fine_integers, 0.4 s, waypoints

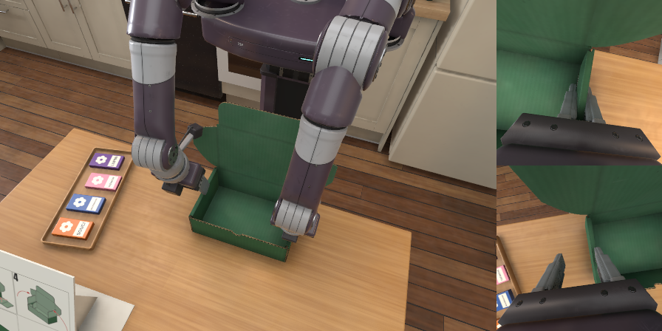R 418 -116 92, -38 1 -93, -2 100 2, 57. L 396 138 26, -43 -1 -90, -2 100 0, 14. Base. Camera 813 163 741, -59 -21 -78, -35 94 1
41786,-11591,9158,313,-27535,-165,5686,39621,13764,2613,198,-26956,84,1403,0,0,0

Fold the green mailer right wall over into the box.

41739,-11574,8574,222,-27435,22,5753,39491,13718,1490,164,-26754,87,838,19,34,-2
